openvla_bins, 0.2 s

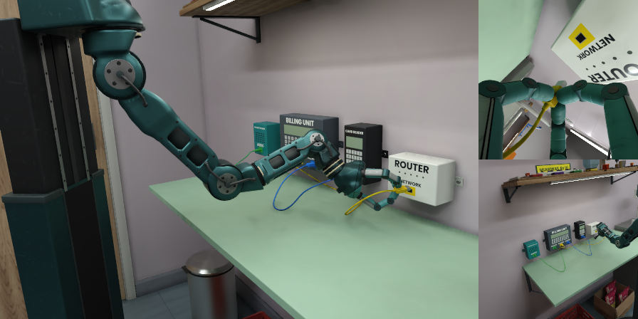R 402 71 936, 93 19 -30, 17 -98 -8, 8, tips 0 -15 136, 6 4 135, -13 8 136. Base. Camera 420, -6 -97 -22

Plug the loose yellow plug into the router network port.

126 132 136 102 115 123 0 128 128 128 128 128 128 128 128 128 128 128 128
